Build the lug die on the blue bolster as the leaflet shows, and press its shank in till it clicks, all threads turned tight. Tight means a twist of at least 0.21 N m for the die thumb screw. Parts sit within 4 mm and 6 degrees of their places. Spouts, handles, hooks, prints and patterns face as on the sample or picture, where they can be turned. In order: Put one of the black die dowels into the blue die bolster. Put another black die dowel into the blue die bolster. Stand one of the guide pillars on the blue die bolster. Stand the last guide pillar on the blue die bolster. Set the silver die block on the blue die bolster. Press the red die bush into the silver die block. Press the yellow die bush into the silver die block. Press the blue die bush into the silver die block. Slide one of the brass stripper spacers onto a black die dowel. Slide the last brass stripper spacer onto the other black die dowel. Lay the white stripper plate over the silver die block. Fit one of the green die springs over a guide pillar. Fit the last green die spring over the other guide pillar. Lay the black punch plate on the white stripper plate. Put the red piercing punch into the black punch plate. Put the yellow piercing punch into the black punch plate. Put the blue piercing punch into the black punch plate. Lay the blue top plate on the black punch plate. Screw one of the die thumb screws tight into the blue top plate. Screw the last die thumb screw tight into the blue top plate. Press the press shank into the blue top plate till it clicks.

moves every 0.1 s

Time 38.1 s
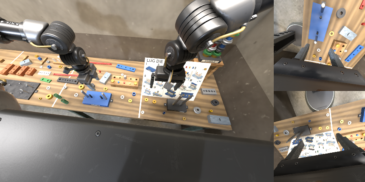C561 R534603312500600500401500511110e587502312 L436620330504600500511500599066e378533319

L488452518e494460483
L490459514e495466484
L492468511e497474487
L494478508
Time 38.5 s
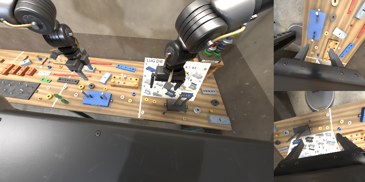C561 R534603312500600500401500511110e587501312 L432604335504600500511500599066e376518312

L496488505
hold
hold
hold
hold
